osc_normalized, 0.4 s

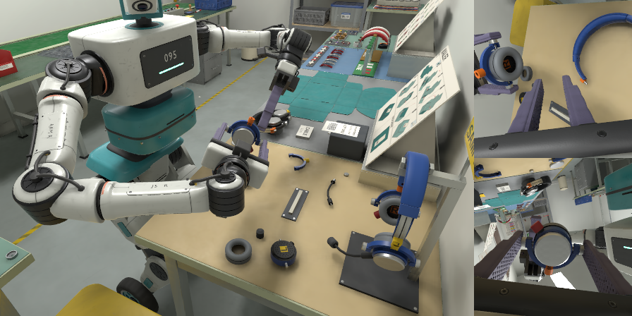R 414 -64 205, -40 91 -14, -87 -32 37, 95. L 407 54 181, -4 -70 -72, -42 66 -62, 32. Base. Camera 746 -636 592, -43 71 -56, 86 52 -1

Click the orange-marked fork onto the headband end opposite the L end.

[0.086, -0.102, -0.154, 0.195, -0.703, 0.188, 0.13, 0.027, -0.105, -0.268, 0.587, 0.255, 0.423, 0.51, 0.000, 0.000, 0.000]
